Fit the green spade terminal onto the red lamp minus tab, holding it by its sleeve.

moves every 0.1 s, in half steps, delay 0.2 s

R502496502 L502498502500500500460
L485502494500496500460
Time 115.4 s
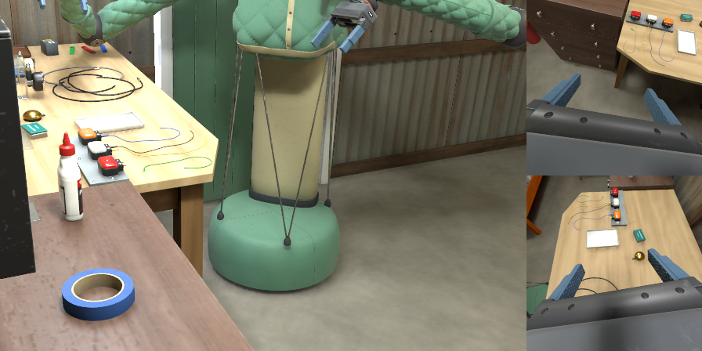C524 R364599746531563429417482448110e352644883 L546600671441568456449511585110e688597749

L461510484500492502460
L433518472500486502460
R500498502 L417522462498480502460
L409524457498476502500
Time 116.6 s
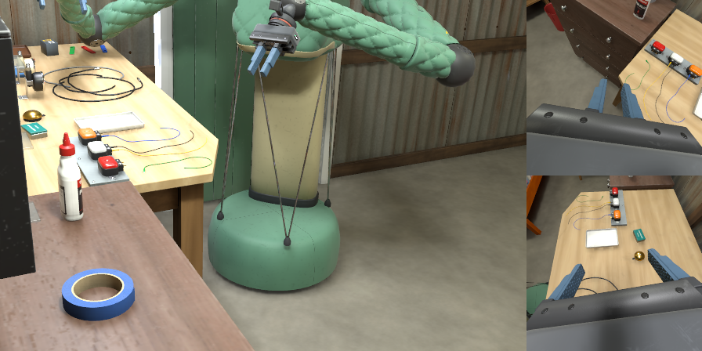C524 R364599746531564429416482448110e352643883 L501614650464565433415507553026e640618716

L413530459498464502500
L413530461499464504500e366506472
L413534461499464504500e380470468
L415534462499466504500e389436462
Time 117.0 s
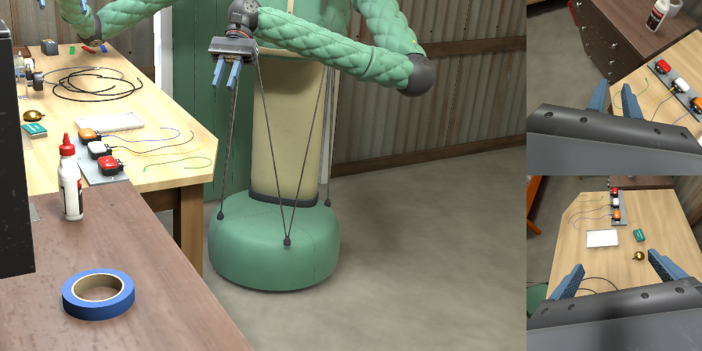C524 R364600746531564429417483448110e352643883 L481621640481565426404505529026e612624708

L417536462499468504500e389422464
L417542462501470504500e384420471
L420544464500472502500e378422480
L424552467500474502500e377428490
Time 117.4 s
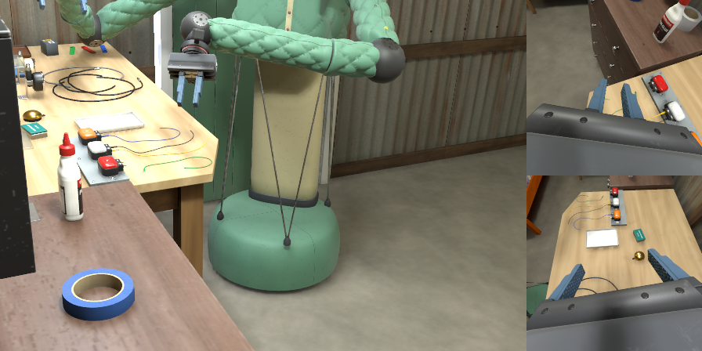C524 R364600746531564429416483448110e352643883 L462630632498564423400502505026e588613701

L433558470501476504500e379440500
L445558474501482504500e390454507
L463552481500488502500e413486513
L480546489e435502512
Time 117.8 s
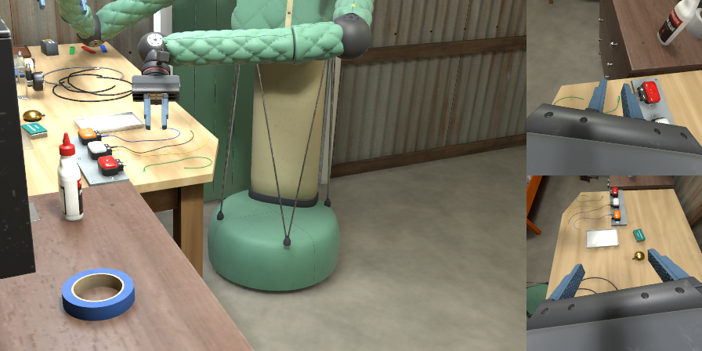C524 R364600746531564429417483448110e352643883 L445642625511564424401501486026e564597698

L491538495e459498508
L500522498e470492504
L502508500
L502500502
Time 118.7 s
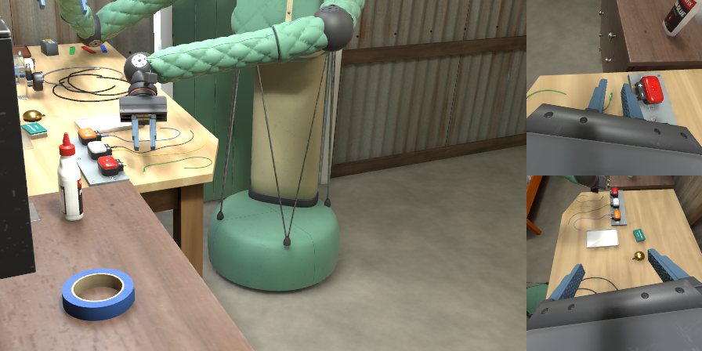C524 R364599746531563429417482448110e352643883 L440653622514564425402500482026e553592699

hold
L504494501
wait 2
L500526498502506502490
L497552494502512502500
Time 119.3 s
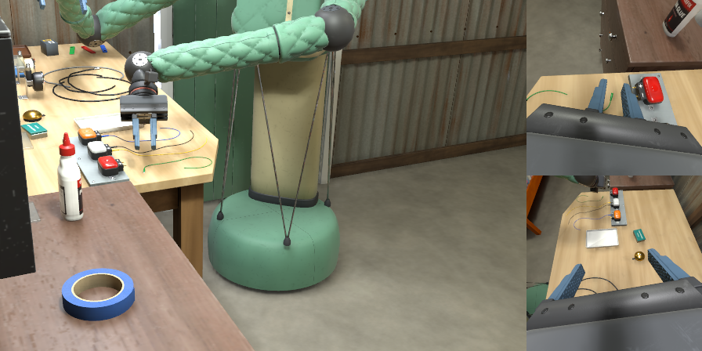C524 R364599746531563429417482448110e352643883 L441652622514564425402500482026e553592699

L499554494502510500500
L500538498
L500522502
L502514502
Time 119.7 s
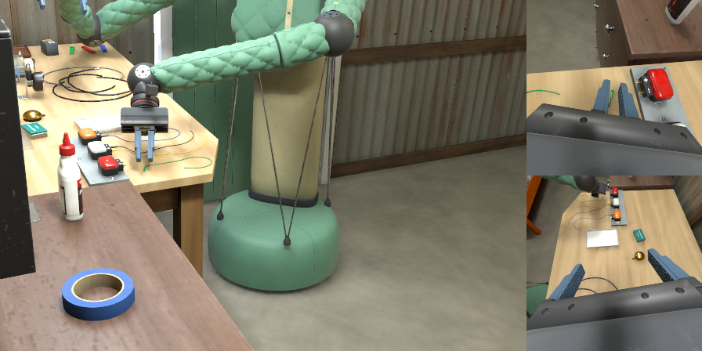C524 R364599746531564429417482448110e352643883 L440661621509566425401500488016e553597700

L502508502
L502506502
L502502502
hold
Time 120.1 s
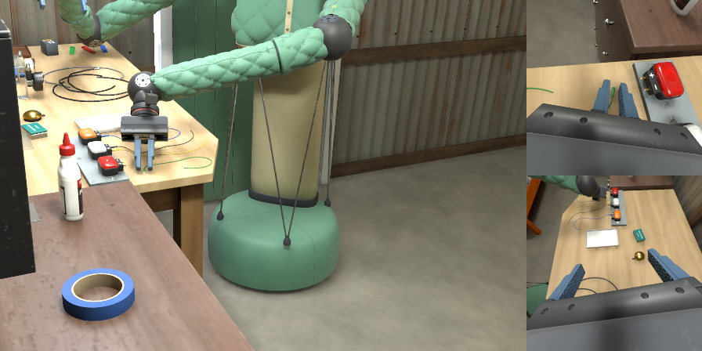C524 R364599746531563429417482448110e352643883 L440666621509566425401501488016e553599700

hold
L502500502500500500484
hold
hold
hold
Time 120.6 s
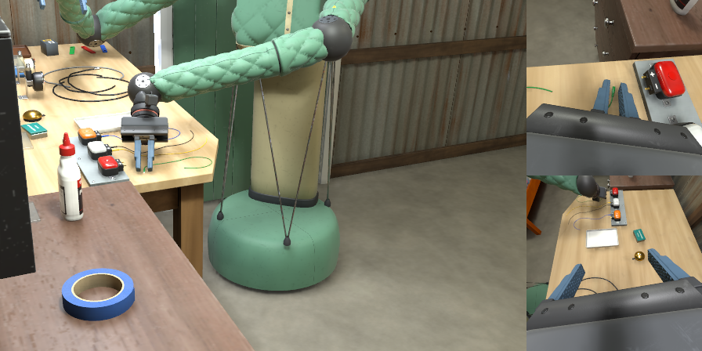C524 R364599746531563429417482448110e352643883 L439666621509565425401500488008e553599701

hold
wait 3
L502490502500510500500
L502482502500522500500
L502476502500530502500
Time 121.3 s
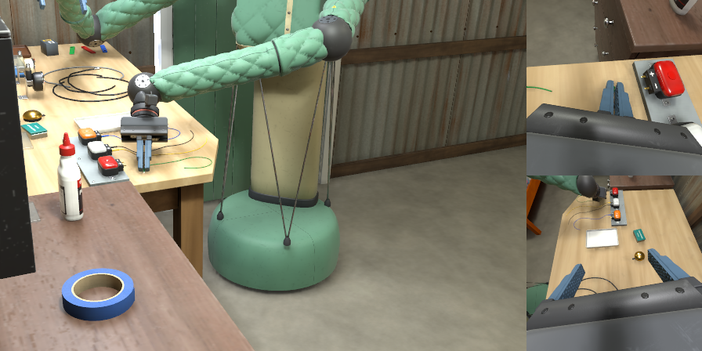C524 R364599746531563429417482448110e352643883 L439666621508565425401500489004e552599701

L501480504500534502500
L499484504498538502500
L497486505498538502500
L497486505498538500500e532490495
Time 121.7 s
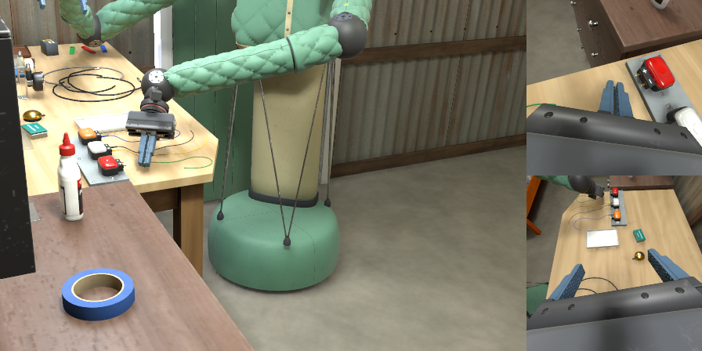C524 R364599746531563429417482448110e352643883 L439662621491565425401500512004e562597698

L497486505498538500500e530488496
L495488505500538502500e526490496
L495492505500538502500
L492490503500538502500
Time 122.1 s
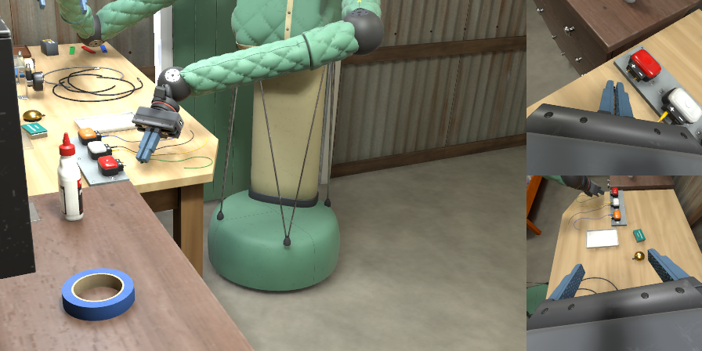C524 R364599746531563429417482448110e352643883 L438660622470564429408500539004e572593697

L494492503498538500500
L492494503498538500500
L492496503498538502500e495478497
L490498501500538502500e485468496
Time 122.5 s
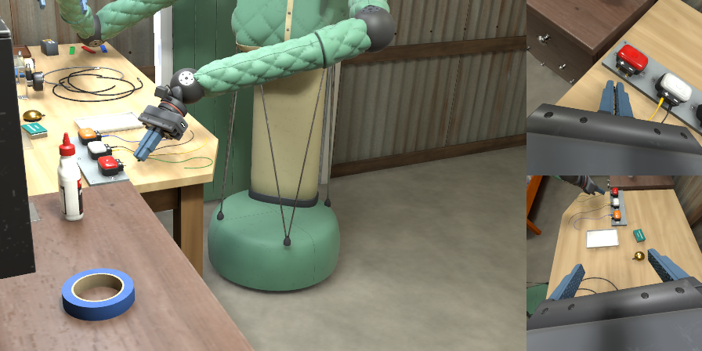C524 R364599746531563429417482448110e352643883 L436659623451564440422500563004e578591696

L490498501500538500500
L490498500500534500500
L491496497500530500500
L493498497500524500500
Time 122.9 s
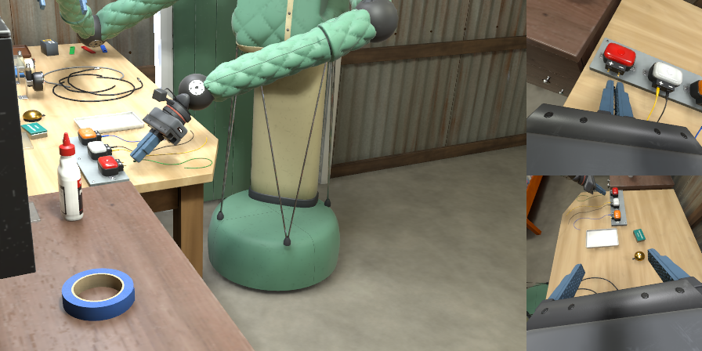C524 R364600746531563429417482448110e352644883 L433660622436563456443500582004e579584695

L494496499498514502500e474506502
L494498503
hold
hold
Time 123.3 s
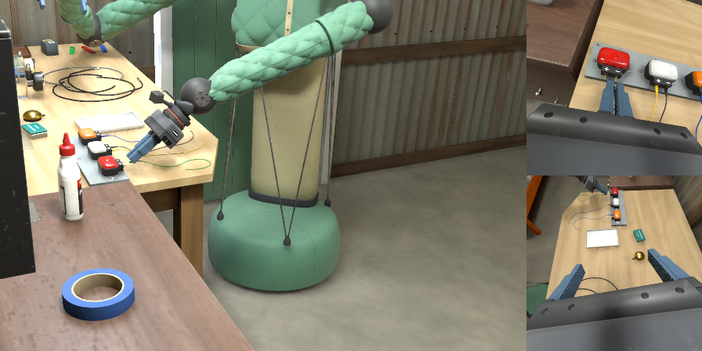C524 R364599746531563429417482448110e352643883 L431660621430562465455500589004e576579695

L503496504
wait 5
L503498506
hold
hold
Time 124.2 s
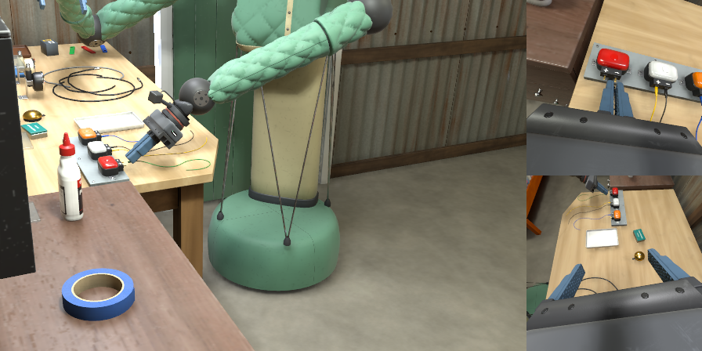C524 R364599746531563429417482448110e352643883 L431660621430562465455500589004e575579695

hold
L496494501
L492492499
L490494500
L494496501
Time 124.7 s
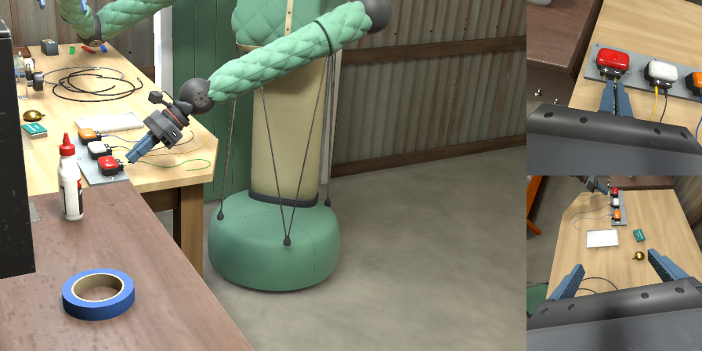C524 R364599746531563429417482448110e352643883 L430660621430562465455500589004e575579695

L496496501
L496494501
L494494499
L494496499
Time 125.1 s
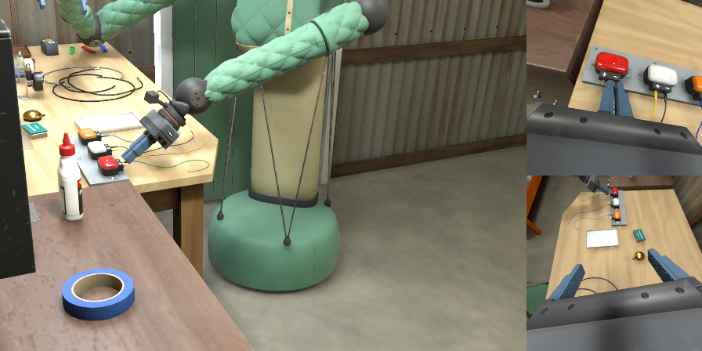C524 R364599746531563429417482448110e352643883 L429660620430562465455500589004e573580695

L494494499
L491494497
L490494498
L490494498
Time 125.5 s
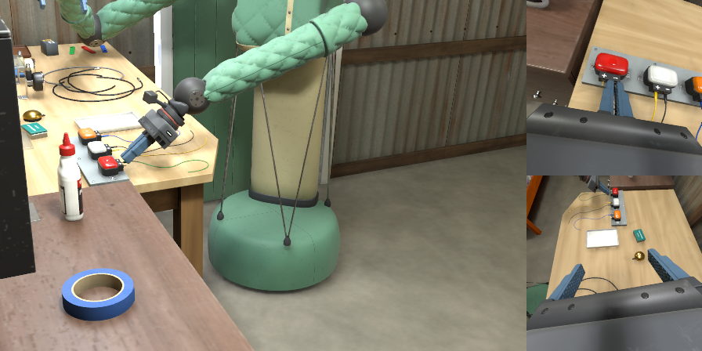C524 R364599746531563429417482448110e352643883 L428660620431563465455500589004e572581695

L491496497498500502500
hold
hold
hold
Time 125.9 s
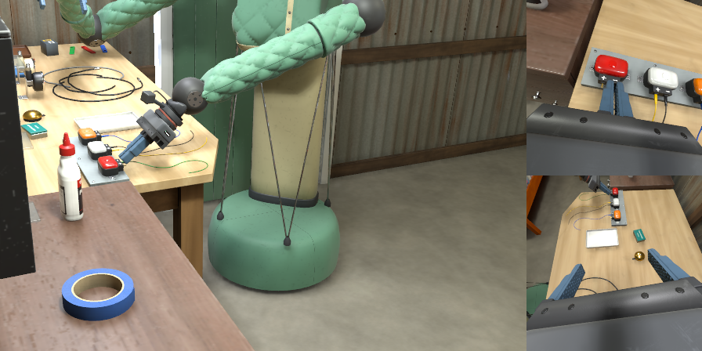C524 R364599746531563429417482448110e352643883 L427660619431563465455500589004e571581695

L498496502
L501496504
L503496504
L505496505
hold
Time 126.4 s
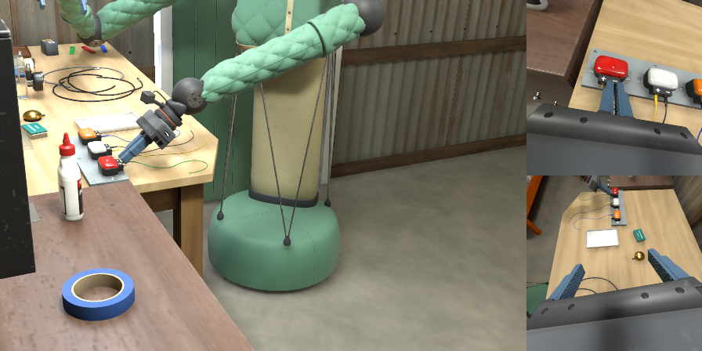C524 R364600746531563429417482448110e352643883 L427660619430563465455500589004e571581695

hold
L503496506500500500512
hold
hold
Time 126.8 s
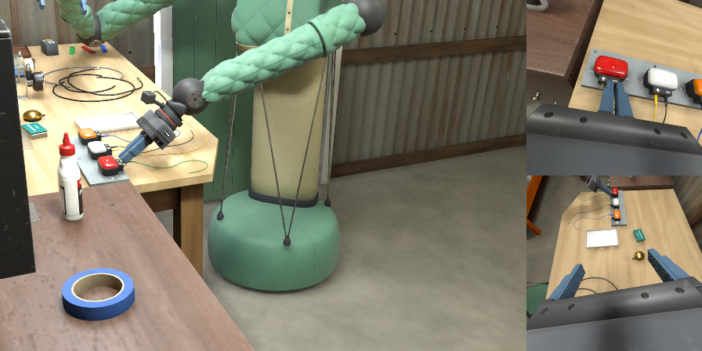C524 R364600746531563429416482448110e352643883 L427660619430562465455500589004e571581695

hold
L505492503
L513484508
L522472515
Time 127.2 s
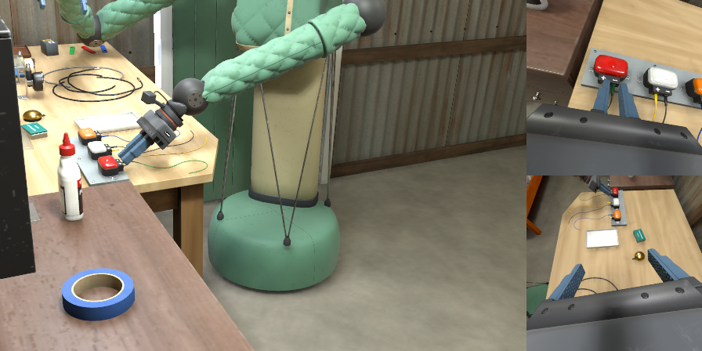C524 R364599746531563429417482448110e352643883 L427660620430562465455500589016e571581695

L531458520
L538448523
Re497498494 L544434522e538462498
L544430524e540462500
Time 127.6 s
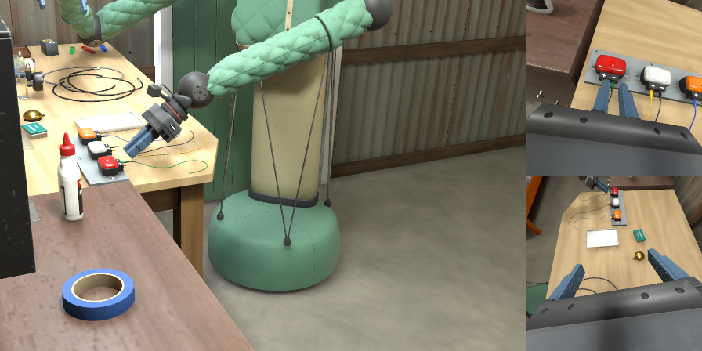C524 R364599746531563429417482448110e352643883 L431655622430562465455500589016e577576695

L536436521e531466501
L529450516e520482501
L516472512e506494501
L507490507e494510499
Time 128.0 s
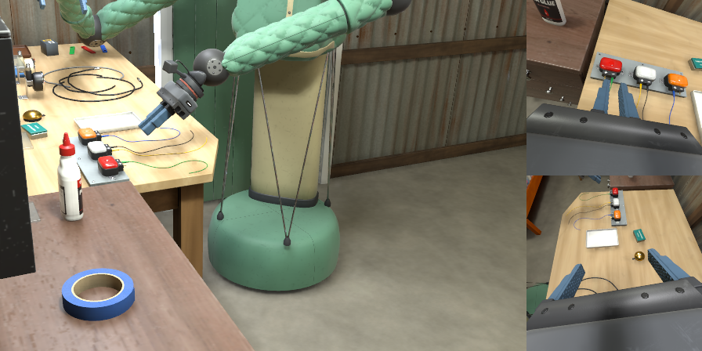C524 R364599746531563429417482448110e352643883 L439642626430562465455500589016e588565695

Le486510498
L502498502
hold
hold
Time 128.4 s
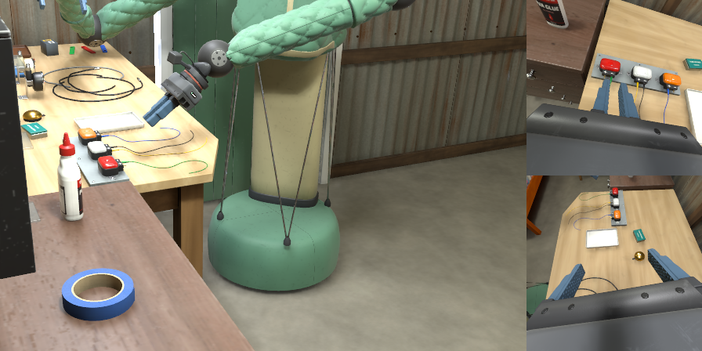C524 R364599746531563429417483448110e352643883 L441638627430562465455500589016e590563695

hold
hold
hold
hold
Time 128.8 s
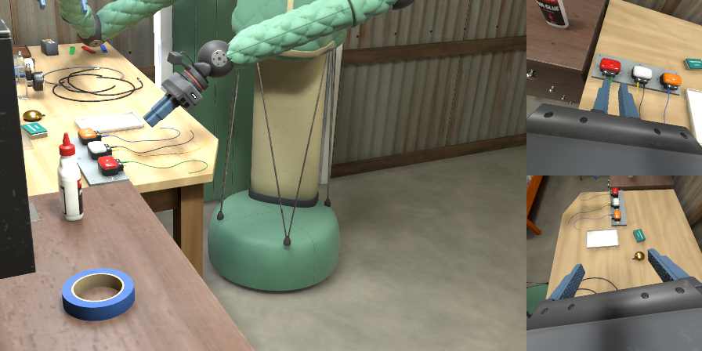C524 R364599746531563429417482448110e352643883 L441638627430562465455500589016e590563695

L503496504
hold
hold
hold
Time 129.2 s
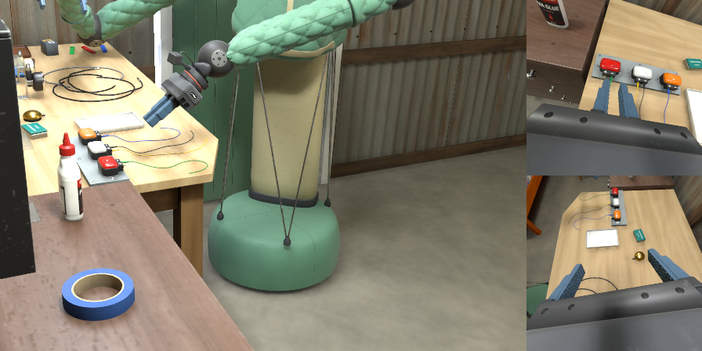C524 R364599746531563429417482448110e352643883 L441638627430562465455500589016e590563695

done
